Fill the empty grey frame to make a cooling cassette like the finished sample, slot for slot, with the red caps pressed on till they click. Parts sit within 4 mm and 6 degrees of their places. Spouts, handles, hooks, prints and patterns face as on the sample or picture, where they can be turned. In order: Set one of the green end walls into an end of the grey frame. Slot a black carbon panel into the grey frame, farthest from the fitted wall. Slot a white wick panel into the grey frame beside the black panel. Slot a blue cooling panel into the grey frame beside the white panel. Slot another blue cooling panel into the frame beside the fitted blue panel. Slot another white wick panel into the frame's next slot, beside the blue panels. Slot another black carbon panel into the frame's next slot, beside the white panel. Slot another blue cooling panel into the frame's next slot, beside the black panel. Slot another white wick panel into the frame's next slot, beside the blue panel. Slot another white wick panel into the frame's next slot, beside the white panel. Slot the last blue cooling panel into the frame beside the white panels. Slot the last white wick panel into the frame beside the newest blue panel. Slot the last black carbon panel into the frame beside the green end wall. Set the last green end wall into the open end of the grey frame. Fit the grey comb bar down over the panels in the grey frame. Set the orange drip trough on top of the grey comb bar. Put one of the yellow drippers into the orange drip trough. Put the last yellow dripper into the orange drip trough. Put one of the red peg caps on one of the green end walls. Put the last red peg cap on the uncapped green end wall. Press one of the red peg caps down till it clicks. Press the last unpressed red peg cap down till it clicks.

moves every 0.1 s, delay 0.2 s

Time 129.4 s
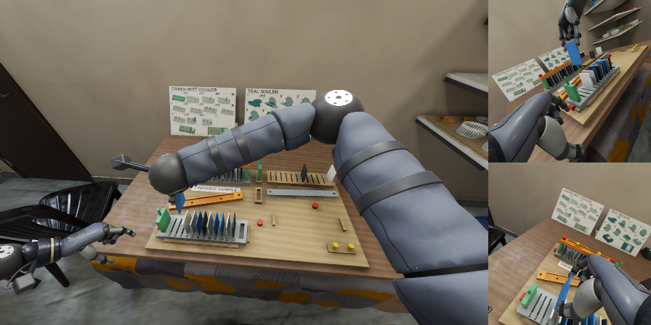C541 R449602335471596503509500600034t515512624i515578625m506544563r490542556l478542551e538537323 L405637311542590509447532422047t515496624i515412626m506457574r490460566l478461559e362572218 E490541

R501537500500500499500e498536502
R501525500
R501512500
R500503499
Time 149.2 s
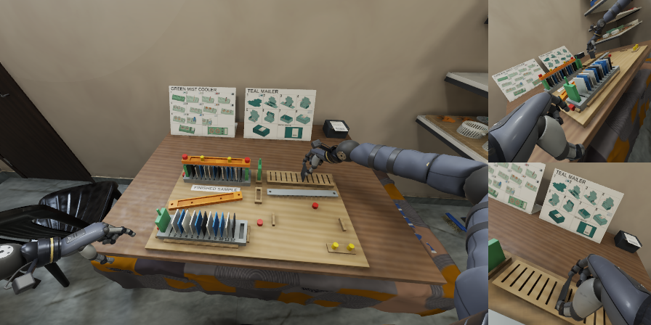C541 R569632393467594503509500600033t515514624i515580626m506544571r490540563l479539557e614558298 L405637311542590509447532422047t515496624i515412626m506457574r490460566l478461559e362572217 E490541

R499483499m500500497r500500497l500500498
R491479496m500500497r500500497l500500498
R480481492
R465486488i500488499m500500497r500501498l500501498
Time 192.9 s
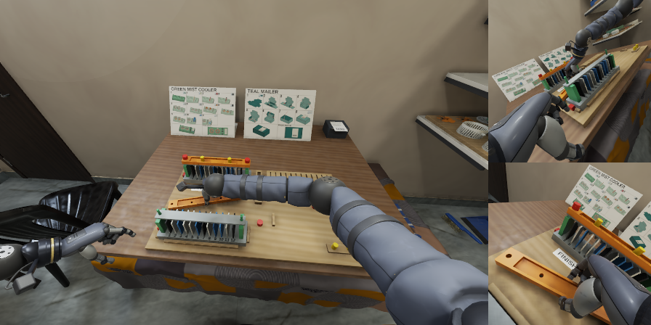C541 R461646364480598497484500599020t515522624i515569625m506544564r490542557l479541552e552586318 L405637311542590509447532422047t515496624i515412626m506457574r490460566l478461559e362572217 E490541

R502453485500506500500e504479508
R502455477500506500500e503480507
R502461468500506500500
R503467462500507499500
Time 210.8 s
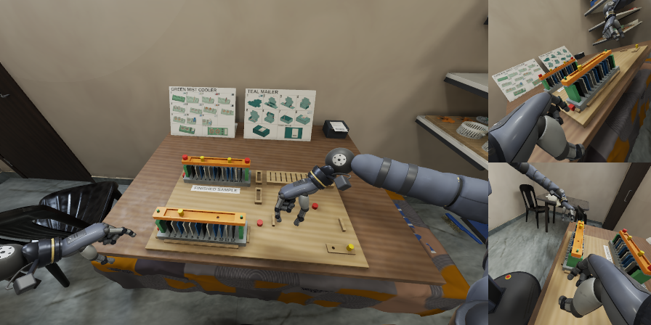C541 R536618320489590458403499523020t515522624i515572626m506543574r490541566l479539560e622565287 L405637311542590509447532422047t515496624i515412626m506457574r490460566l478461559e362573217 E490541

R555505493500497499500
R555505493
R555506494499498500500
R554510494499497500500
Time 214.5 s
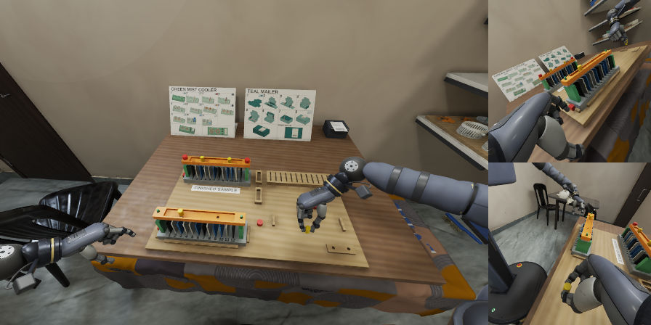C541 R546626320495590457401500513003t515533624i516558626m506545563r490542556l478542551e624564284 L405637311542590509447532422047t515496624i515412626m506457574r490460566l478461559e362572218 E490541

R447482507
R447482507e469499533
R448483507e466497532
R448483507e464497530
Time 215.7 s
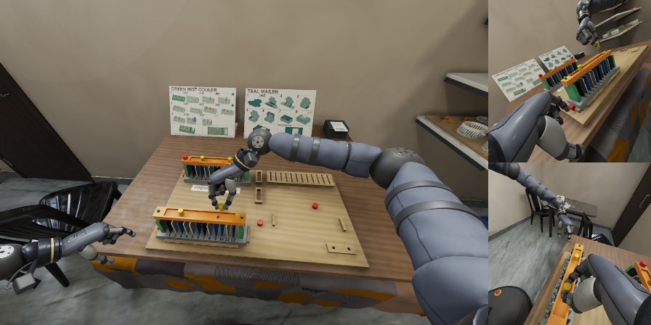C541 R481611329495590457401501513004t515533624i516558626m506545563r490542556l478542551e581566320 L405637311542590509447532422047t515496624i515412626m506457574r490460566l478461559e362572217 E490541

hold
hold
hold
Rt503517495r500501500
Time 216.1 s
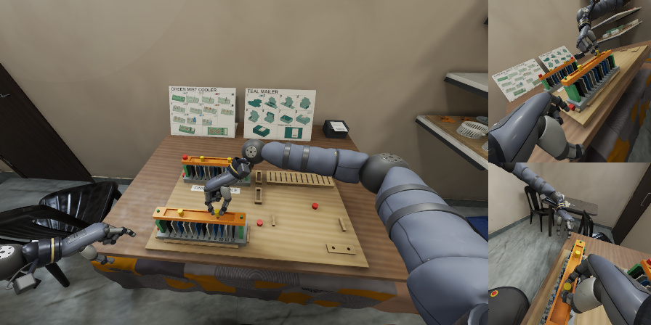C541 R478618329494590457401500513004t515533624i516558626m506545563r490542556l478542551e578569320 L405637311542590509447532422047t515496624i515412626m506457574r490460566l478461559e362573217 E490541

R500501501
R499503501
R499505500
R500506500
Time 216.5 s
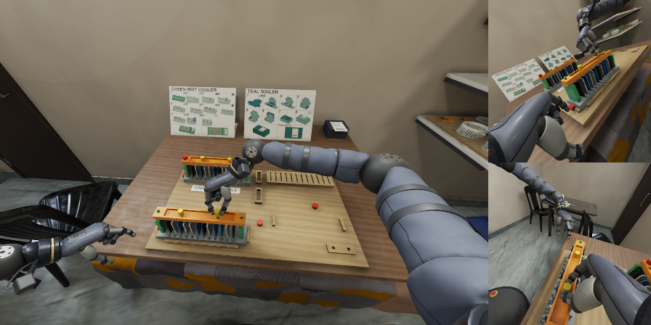C541 R478618330494590457401500513004t515533624i516558626m506545563r490543556l478542551e579569320 L405637311542590509447532422047t515496624i515412626m506457574r490460566l478461559e362573217 E490541

R501506500
R500505499
R500503499
hold
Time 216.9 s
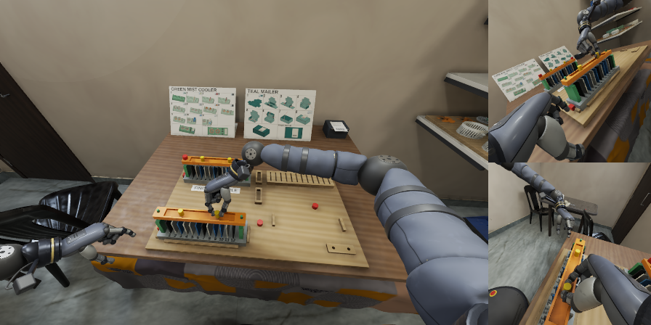C541 R478620330494590457401500513004t515533624i516558626m506545563r490543556l478542551e578571320 L405637311542590509447532422047t515496624i515412626m506457574r490460566l478461559e362573217 E490541

hold
Rt502513496i502487495
Rt501504499i501495499
Rt500499500i500501500
Rt500498500i500502500
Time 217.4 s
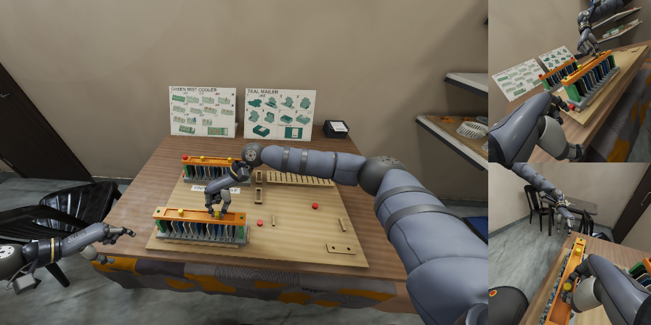C541 R478621329494590457401500513004t515533624i516558626m506545563r490543556l478542551e578571320 L405637311542590509447532422047t515496624i515412626m506457574r490460566l478461559e362573217 E490541

Rt500497500i499503500
Rt500496500i499504500
Rt500489500i499513499m500499505r500499502l501498502
Ri500513499m500499504r500498506l501497503
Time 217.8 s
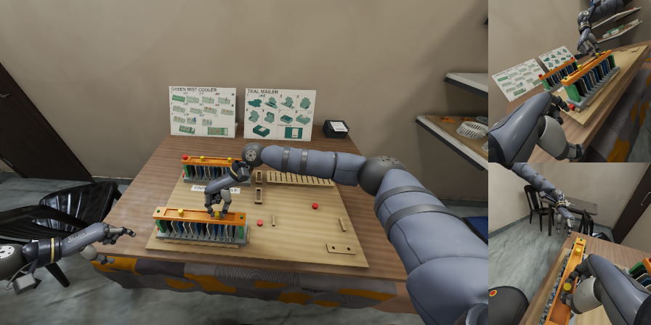C541 R478621329494590457401500513008t515530624i516561626m506545563r490543556l478542551e578571320 L405637311542590509447532422047t515496624i515412626m506457574r490460566l478461559e362573217 E490541

Rm500499507r500499504l501498506
Ri500503500m500500506r500499503
R500498500m500500506r500500502l500500503
R501490500m500500504r500500502l500500502
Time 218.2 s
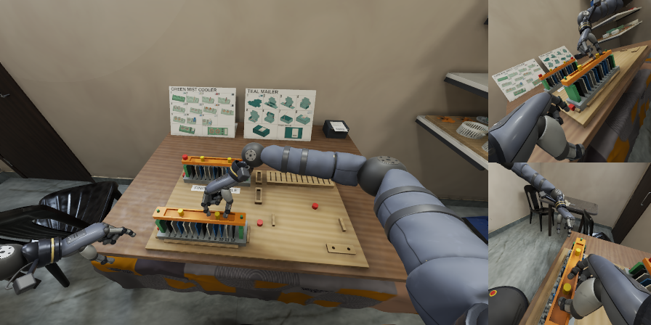C541 R478621330494590457401500513024t515520624i515574625m506544568r490541561l479539555e578571320 L405637311542590509447532422047t515496624i515412626m506457574r490460566l478461559e362573217 E490541

R503482501r500500502l500500502
R513480504r500500502
R525484508r500500502
R539497511r500500502l501500501e528496490
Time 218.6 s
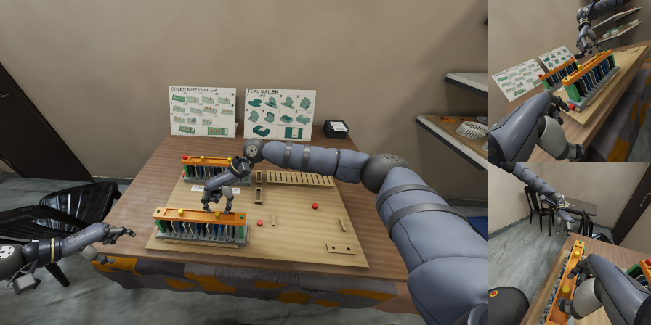C541 R479616330494590457401500513025t515519624i515574625m506543574r490541563l478539559e579569320 L405637311542590509447532422047t515496624i515412626m506457574r490460566l478461559e362573217 E490541

R547509514e531502486
R551515515r500499501e531504484
R551515515e528504484
R550515514e525504484
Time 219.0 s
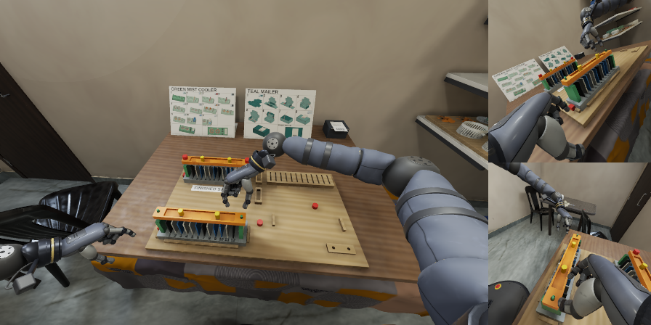C541 R496616335494590457401500513025t515519624i515574625m506543574r490541565l479539560e590568316 L405637311542590509447532422047t515496624i515412626m506457574r490460566l478461559e362573217 E490541

R549514514e522503485
R550515515e519502486
R550515515
R550514515
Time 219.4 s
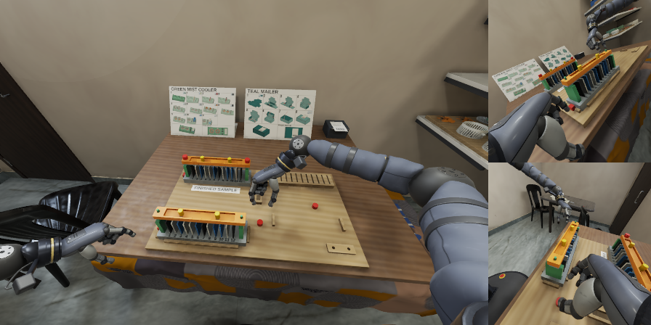C541 R518622341494590457401500513025t515519624i515574625m506543574r490540566l479539560e601569308 L405637311542590509447532422047t515496624i515412626m506457574r490460566l478461559e362572218 E490541

R550515515
R550515515
R550515515e506499495
R549515515
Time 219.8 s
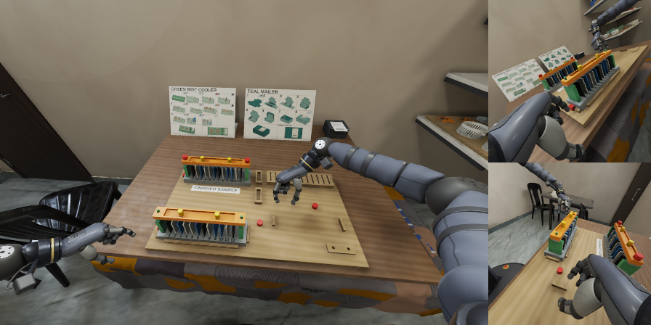C541 R539629347494590457401500513025t515519624i515574625m506543574r490540566l479539560e607571303 L405637311542590509447532422047t515496624i515412626m506457574r490460566l478461559e362573217 E490541

R549514515
R548515514
R545514514
R531516509
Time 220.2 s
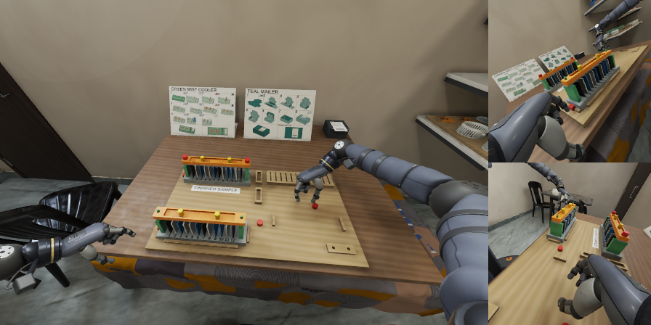C541 R561635353494590457401499513025t515519624i515574625m506543574r490540566l479539560e609572301 L405637311542590509447532422047t515496624i515412626m506457574r490460566l478461559e362572217 E490541

R515516504
R505510502
hold
R500500500
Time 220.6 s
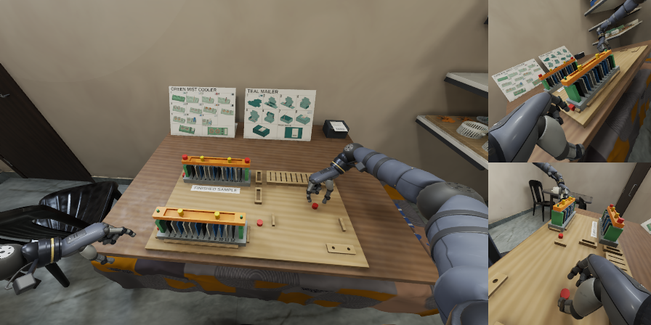C541 R572642356494590457401499513025t515519624i515574625m506543574r490540566l479539560e605575303 L405637311542590509447532422047t515496624i515412626m506457574r490460566l478461559e362572217 E490541

hold
R500501500
R499507500
R499513500
R499516500
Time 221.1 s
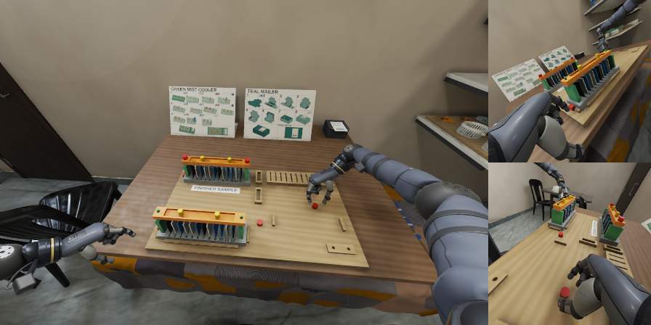C541 R572642356494590457401500513025t515519624i515574625m506543574r490540566l479539560e605576303 L405637311542590509447532422047t515496624i515412626m506457574r490460566l478461559e362572217 E490541

R499514500
R500509499
hold
hold
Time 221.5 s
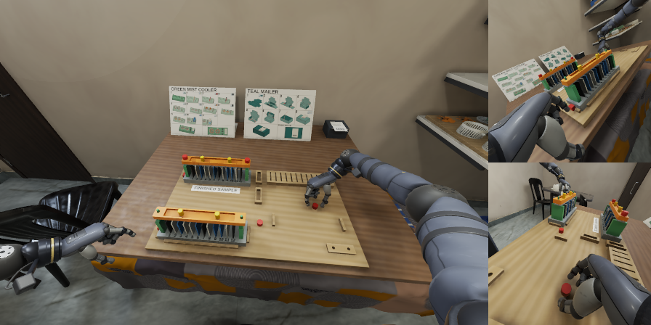C541 R572648356494590457401500513025t515519624i515574625m506543574r490540566l479539560e602579304 L405637311542590509447532422047t515496624i515412626m506457574r490460566l478461559e362572217 E490541

hold
Rt500508500i500492500
R500499501t500512500i500489500
Rt500512500i500488500
Ri500495500
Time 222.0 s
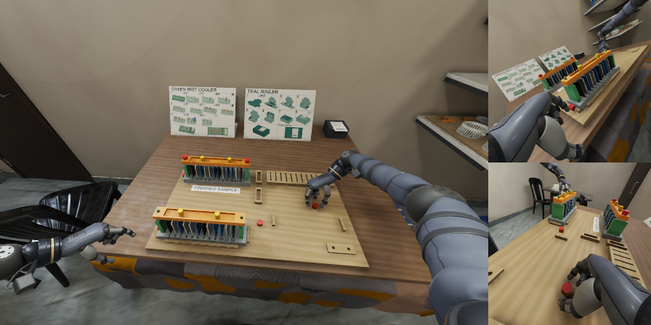C541 R572649356494590457401500513019t515523624i515570625m506543574r490540566l479539560e602579304 L405637311542590509447532422047t515496624i515412626m506457574r490460566l478461559e362572217 E490541

Rt500503499i500495499l500500499
Rt501509497i502489497m500500497r500500498l500500498
Rt501515495i503484494r500500497l501500497
Rt501515495m500500497r500500497
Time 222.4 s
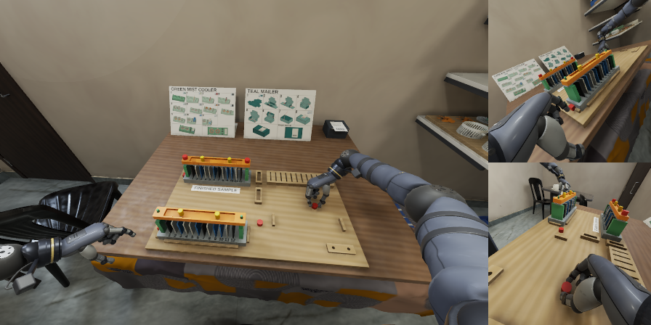C541 R572648356494590457401500513009t515530625i515564626m506543574r490540566l479539560e602579304 L405637311542590509447532422047t515496624i515412626m506457574r490460566l478461559e362572217 E490541

R500498500t501517495i502483494m500500497r500500497l501501497
R499490499500501500500i502484495m500500497r500500497
R496480498500503500500m500500497r500500497l500500498e515486493
R484473493500507500500m500500497r500500497l500500498
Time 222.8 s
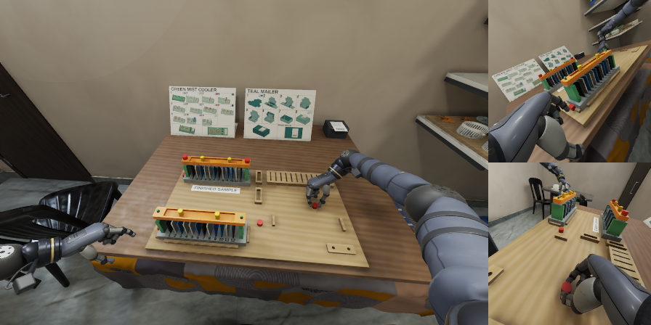C541 R572648356494590457401500513007t515530624i516562625m507544570r490540562l479539556e602579304 L405637311542590509447532422047t515496624i515412626m506457574r490460566l478461559e362572217 E490541

R470470487500511500500
R459473482500512500500m500500497r500501497l500501498
R453478481500512500500
R450482480500512501500m500500497l500501498
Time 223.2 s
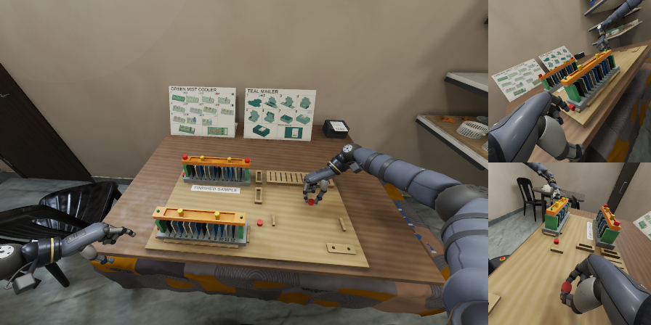C541 R565638354491590458403500522007t515531624i515562625m507544567r490540559l479540554e611573299 L405637311542590509447532422047t515496624i515412626m506457574r490460566l478461559e362572217 E490541

R450482480500512501500e509491492
R450482479500512501500m500501498r500501499l500501499e505490497
R451482479500512501500e502491500
R451482479500512501500
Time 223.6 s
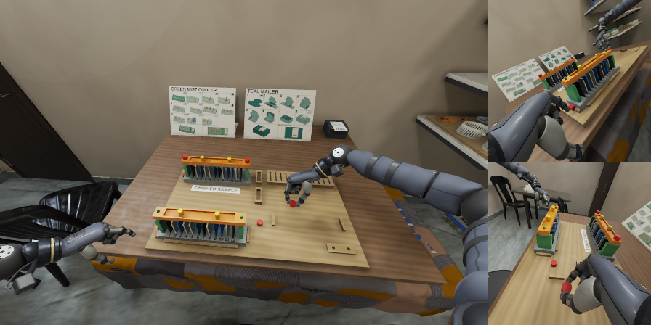C541 R541628345483590461409500541007t515531624i515562625m507544563r490541557l478541551e617569293 L405637311542590509447532422047t515496624i515412626m506457574r490460566l478461559e362572217 E490541

R451482480500511500500r499502500
R450482480499511500500
R450482480499512501500
R453484481500512501500e484493518
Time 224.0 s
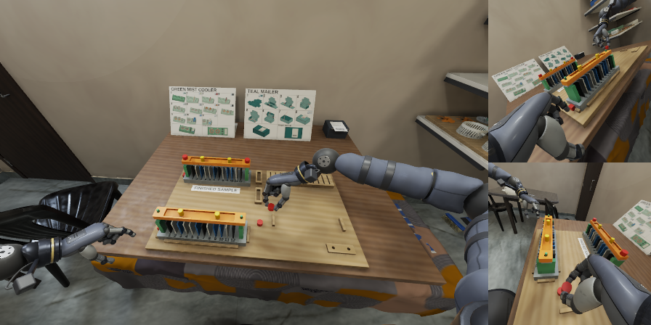C541 R523622337477590464416500554008t515531624i515562625m507545562r490542556l478542551e616566294 L405637311542590509447532422047t515496624i515412626m506457574r490460566l478461559e362573218 E490541

R459486483500510500500e482493519
R472496488500508500500e485498514
R485506493499506501500
R495507497499504501500
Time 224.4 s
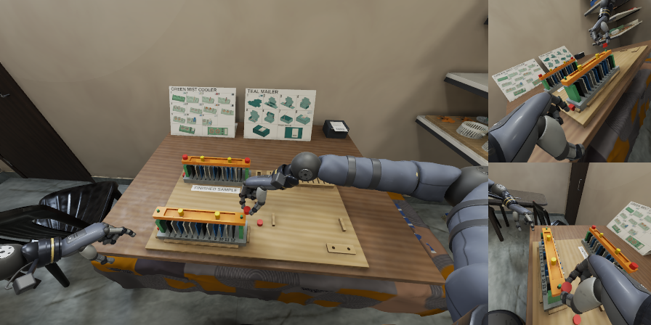C541 R501615329471590468426500567008t515531624i515562625m507545562r490543556l478542551e610563302 L405637311542590509447532422047t515496624i515412626m506457574r490460566l478461559e362573218 E490541

hold
hold
hold
hold
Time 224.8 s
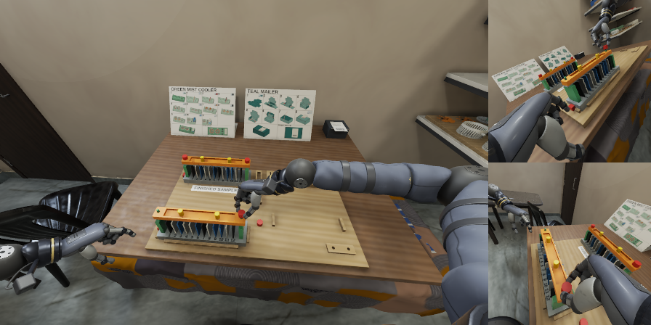C541 R498617328469590469429500571008t515531624i515562625m507545562r490543556l478542551e608564304 L405637311542590509447532422047t515496624i515412626m506457574r490460566l478461559e362573217 E490541

R499502501
R499504500
R500505499
R500505500
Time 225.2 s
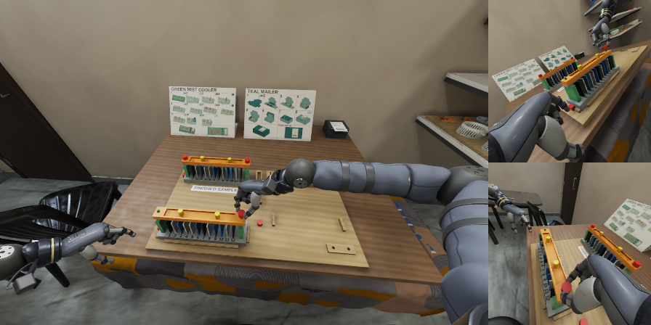C541 R498617328469590469429500571008t515531624i515562625m507545562r490543556l478542551e608564304 L405637311542590509447532422047t515496624i515412626m506457574r490460566l478461559e362573217 E490541

R500505500
R500505500
hold
hold
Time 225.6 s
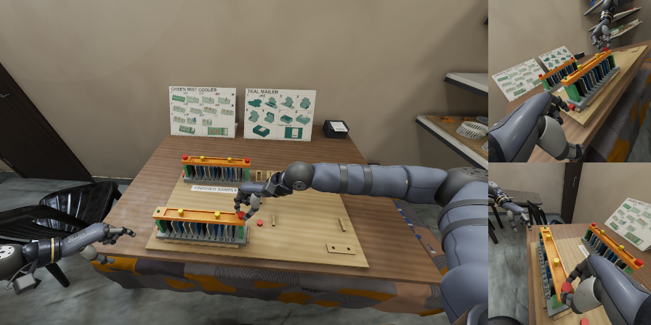C541 R498620328469590469429500571008t515531624i515562625m507545562r490543556l478542551e607566304 L405637311542590509447532422047t515496624i515412626m506457574r490460566l478461559e362573217 E490541

hold
R500500500t501509497i501491497
Rt500501500i500499500
Rt500499500i500501500
Rt500498500i500503500
Rt500497500i500503500
Rt500493500i500507500m500500502r500499502l500499501
Rt500491500i500509500m500499506r500498503l500499504
Rt500493500r501497505l500499503
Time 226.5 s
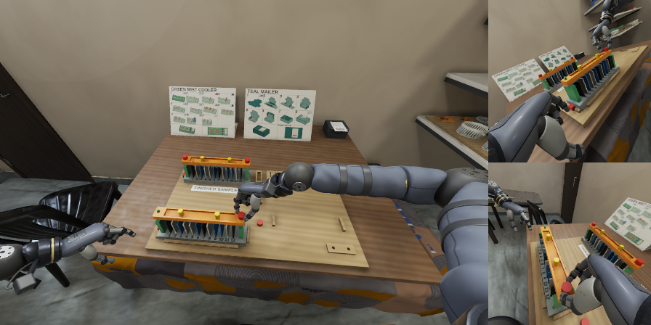C541 R498620328469590469429500571012t515528624i515565625m507545562r490543556l478542551e607566304 L405637311542590509447532422047t515496624i515412626m506457574r490460566l478461559e362573217 E490541

Rm499500506r500499506l501499505
Rm499500506
R500496500r500501503l500500503
R500488500r500500502l500500502
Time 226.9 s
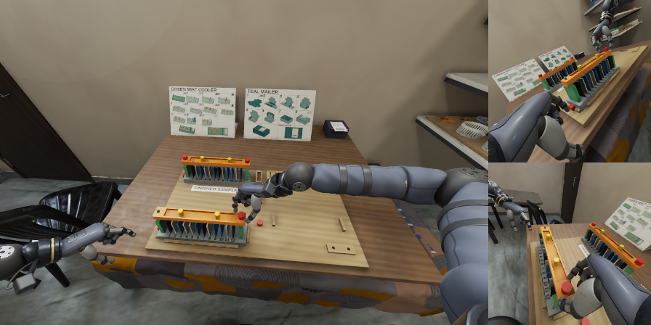C541 R498620328469590469429500571024t515520624i515574625m507544569r490540562l478540555e607566304 L405637311542590509447532422047t515496624i515412626m506457574r490460566l478461559e362573217 E490541

R502484501m500500502
R507486504r500499501
R513497508l501500501
R519515512r500500501
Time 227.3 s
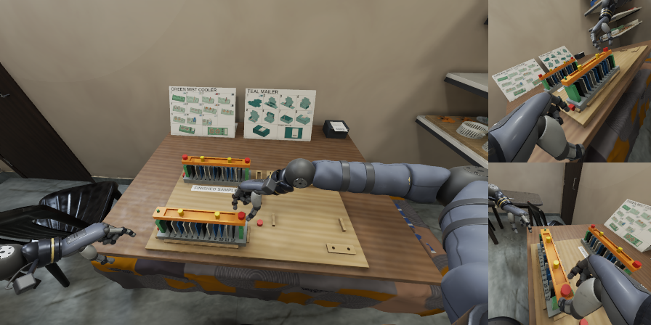C541 R498617328469590469429500571025t515519624i515574626m506544573r490541565l478540558e608564304 L405637311542590509447532422047t515496624i515412626m506457574r490460566l478461559e362573217 E490541

R523530514l500499501
R526536516
R525538515
R521541512e502510495
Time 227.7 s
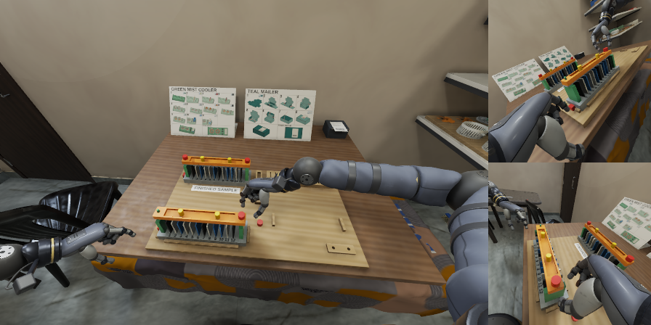C541 R506621333469590469429500571025t515519624i515574626m506544574r490540566l479539559e611565300 L405637311542590509447532422047t515496624i515412626m506457574r490460566l478461559e362573218 E490541

R514538509
R507528505
R502517501
R500507500
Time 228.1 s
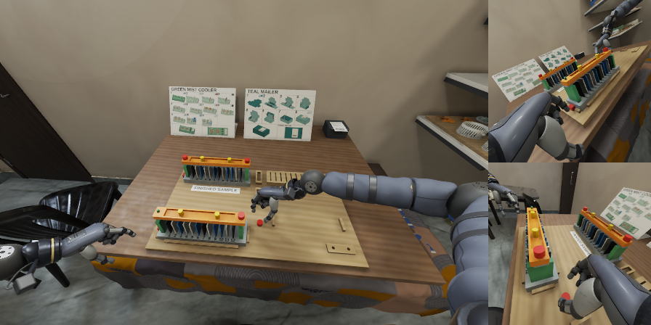C541 R514637338469590469429500571025t515519624i515574626m506544574r490540566l478539560e612570298 L405637311542590509447532422047t515496624i515412626m506457574r490460566l478461559e362573218 E490541

hold
hold
R500506500501500499500
R500513500
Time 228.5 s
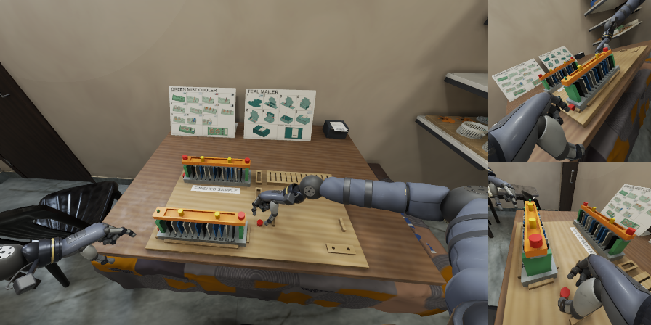C541 R515642338469590469429500571025t515519624i515574626m506544574r490540566l478539560e612572298 L405637311542590509447532422047t515496624i515412626m506457574r490460566l478461559e362573217 E490541

R499516499
R500515500
R500509500
R500503500
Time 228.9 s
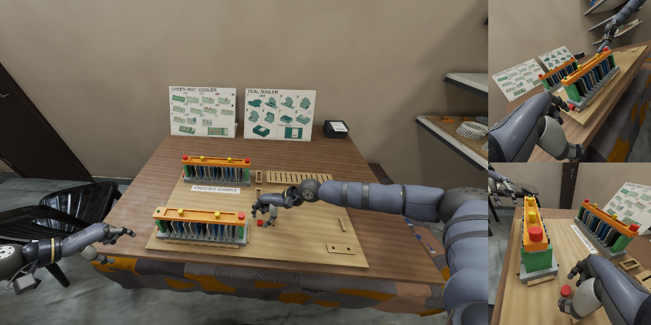C541 R515646338469590470429500571025t515519624i515574626m506544574r490540566l478539560e611574298 L405637311542590509447532422047t515496624i515412626m506457574r490460566l478461559e362573217 E490541

hold
hold
Rt500504500i500496500
Rt500512500i500488500
Ri500488500
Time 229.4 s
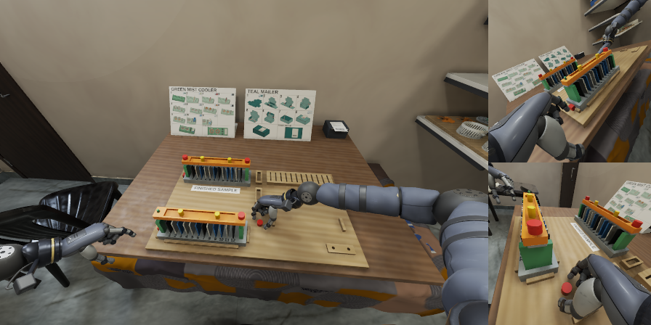C541 R515649338469590470429500571025t515519624i515574626m506544574r490540566l478539560e610575298 L405637311542590509447532422047t515496624i515412626m506457574r490460566l478461559e362573217 E490541

Rt500511500i500488500
Rt500503500i500494500
Rt500502499i500495498
Rt501509497i502490496m500500497r500500498l501501498
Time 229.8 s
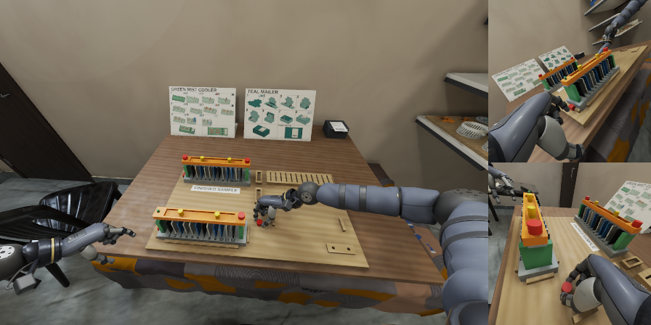C541 R515649338469590470429500571009t515530625i515563626m506544574r490540566l478539560e610575298 L405637311542590509447532422047t515496624i515412626m506457574r490460566l478461559e362573217 E490541

Rt502516495i503485494r500500497
Rt502518495i503485495m500500497l501501497
Ri502485495m500500497r500500497
Rt502518495m500500497r500500497l500500498
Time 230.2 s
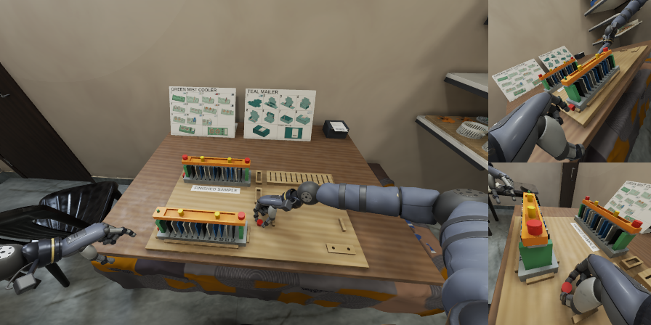C541 R515649338469590470429500571008t515530624i516561625m506544572r490540564l479540558e610575298 L405637311542590509447532422047t515496624i515412626m506457574r490460566l478461559e362573217 E490541

Ri502484494m500500497r500500497l500500498
Rt502517494m500500497r500500497l500500498
R500498500
R500490500m500500497r500501497l500501498
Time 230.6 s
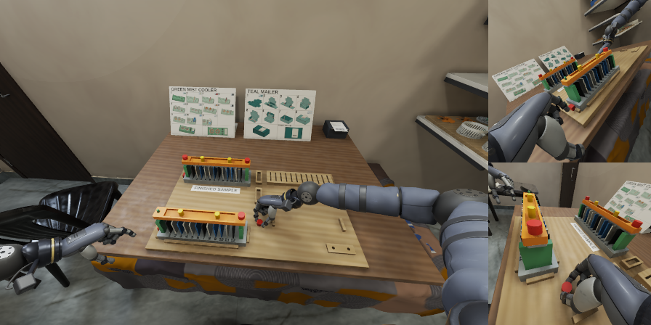C541 R515649338469590470429500571007t515530624i515561625m506544569r490540561l479540555e610575298 L405637311542590509447532422047t515496624i515412626m506457574r490460566l478461559e362573217 E490541

R500479500500501500500
R500464500500502500500m500500497r500501498l500501498
R499452499500503500500e509477498
R492447499500503500500m500501498r500501498l500501498
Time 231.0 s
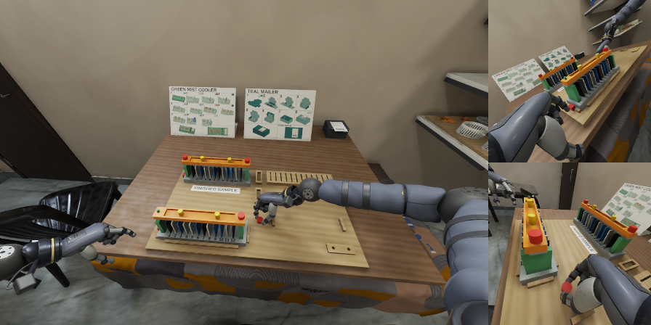C541 R515643338469590470430500572007t515530624i516561625m506544565r490541558l478541553e611573298 L405637311542590509447532422047t515496624i515412626m506457574r490460566l478461559e362573217 E490541

R482450498500503500500
R468460498500503500500
R456472498499503500500
R448483497499503500500
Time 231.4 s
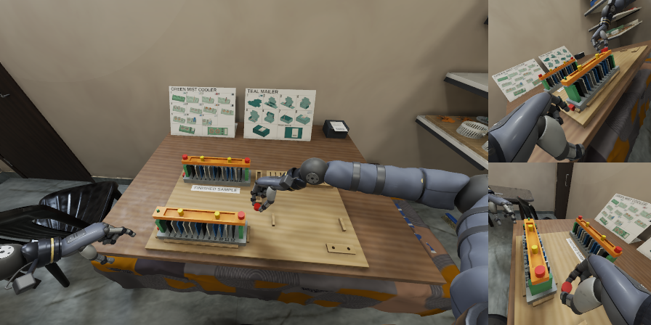C541 R510621338468590472434499575008t515530624i516561625m506545563r490542556l478542551e613565298 L405637311542590509447532422047t515496624i515412626m506457574r490460566l478461559e362572218 E490541

R445491497500503500500e461502530
R445494497500503501500e457503528
R445494496500503501500e454505525
R445494496500503500500e452506522
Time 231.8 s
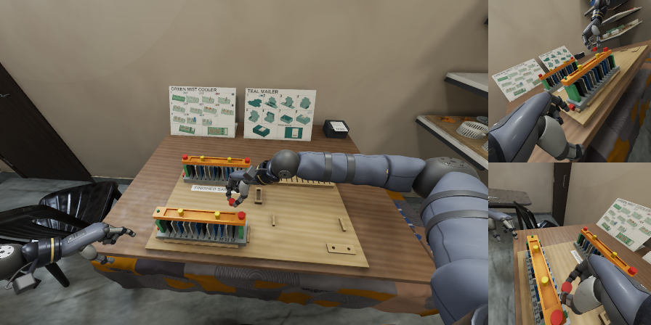C541 R488614337467590473437500577008t515530624i516561625m506545563r490542556l478542551e600564310 L405637311542590509447532422047t515496624i515412626m506457574r490460566l478461559e362572217 E490541

R445495496500503500500e449505519
R445495497500503500500e446502516
R445494497501503500500e446502512
R445494497501503501500e446501508
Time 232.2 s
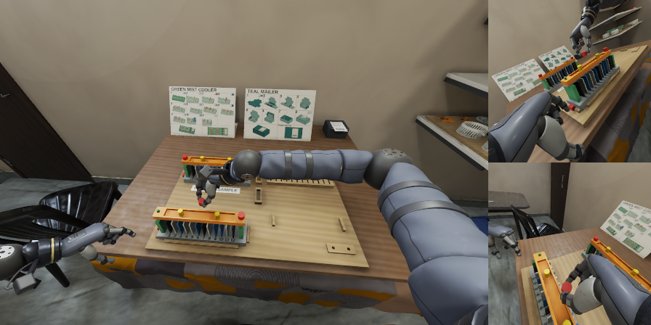C541 R464612336466590474440501580008t515530624i516561625m506545563r490542556l478542551e579566320 L405637311542590509447532422047t515496624i515412626m506457574r490460566l478461559e362572217 E490541

R446496496500504501500e446501504
R449501496500504500500e448503500
R455507497500503500500e454505497
R472515498
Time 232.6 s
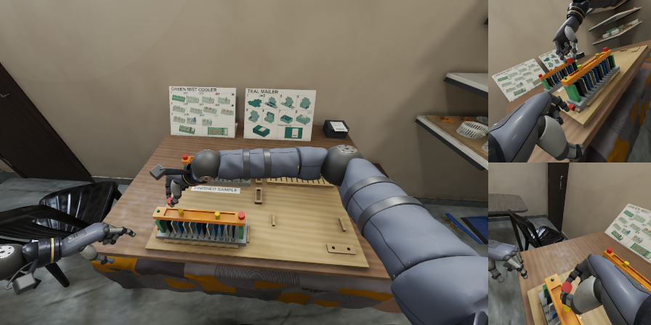C541 R440610335464590475444500583008t515530624i516561625m506545563r490542556l478542551e556566324 L405637311542590509447532422047t515496624i515412626m506457574r490460566l478461559e362572217 E490541

R489518499501502501500
R499513500
hold
hold
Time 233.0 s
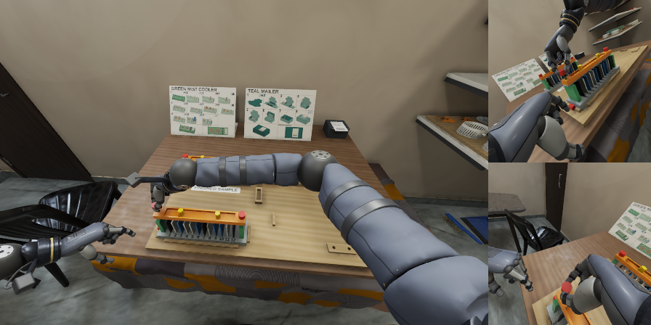C541 R430616335463590477447500585008t515530624i516561625m506545563r490542556l478542551e543569323 L405637311542590509447532422047t515496624i515412626m506457574r490460566l478461559e362572217 E490541

R500500500
hold
R501502500
R501504500
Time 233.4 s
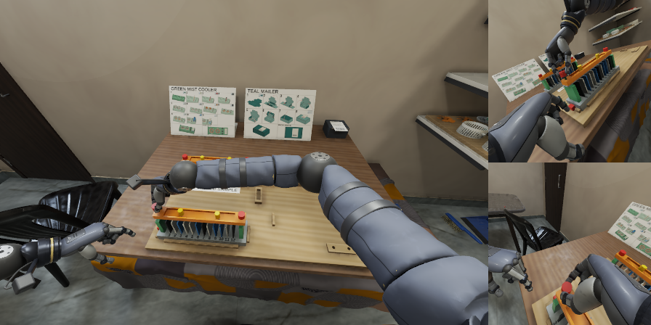C541 R430616335463590477447500585008t515530624i516561625m506545563r490542556l478542551e542570323 L405637311542590509447532422047t515496624i515412626m506457574r490460566l478461559e362572217 E490541

R500505500
R500505500
R500506499
R500505500t501514496i502487496r499501500
